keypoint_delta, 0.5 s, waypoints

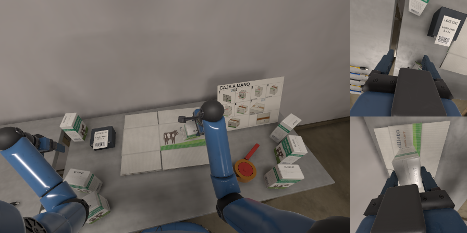R 101 618 431, -9 93 37, 24 38 -89, 63. L -550 669 331, -7 96 27, 97 0 24, 78. Base. Head 0 52. Camera 880, 0 78 62, 100 0 0

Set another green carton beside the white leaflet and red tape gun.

R655531575516526458511496469 L500500499500499500500499500 B500500500
